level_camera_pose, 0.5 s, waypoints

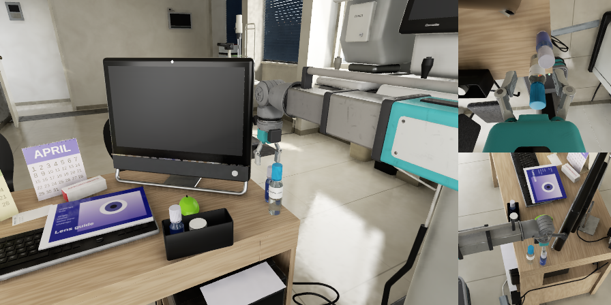R 108 321 715, -1 100 -1, 95 1 33, 50. Camera 465, 0 38 93, 100 1 0
R527580429499600499595501533050

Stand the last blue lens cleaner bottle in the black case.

R531580432499600500595501532050
